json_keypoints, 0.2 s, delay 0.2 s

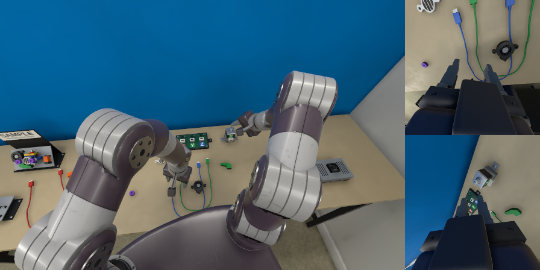R 436 -361 160, 61 20 -77, -70 -33 -64, 25. L 317 -39 87, 8 11 -99, -64 -76 -13, 60. Base. Camera 11 -29 770, 57 -22 -79, -37 -93 0
{"right": {"points": [362.7, -384.6, 251.9, 451.3, -353.3, 173.9, 420.1, -368.1, 145.4]}, "left": {"points": [307.3, -52.0, 206.0, 291.1, -69.2, 81.8, 342.2, -8.9, 92.4]}, "base": [0.0, 0.0, 0.000]}

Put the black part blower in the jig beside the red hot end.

{"right": {"points": [362.8, -384.6, 251.9, 451.3, -353.1, 173.8, 420.1, -368.0, 145.3]}, "left": {"points": [296.1, -119.6, 173.8, 264.1, -141.3, 53.4, 328.6, -94.4, 54.2]}}
